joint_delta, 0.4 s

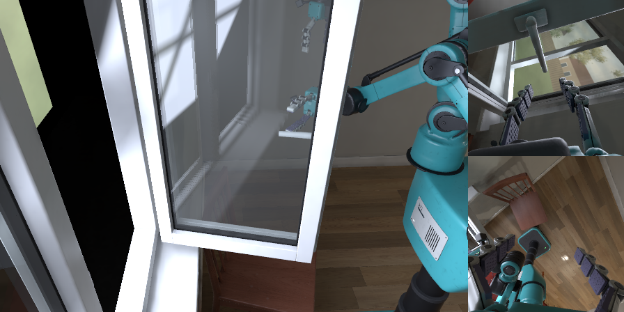R joints 46 11 91 0 90 2, 373 -537 1437, 0 0 -100, -74 -67 0, 116. L joints -61 54 130 90 -110 -2, 513 -188 1346, 66 76 0, 3 -2 100, 58. Torso joints 405. Camera 733 756 1889, -4 -81 -58, -100 5 0

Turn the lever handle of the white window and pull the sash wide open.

done
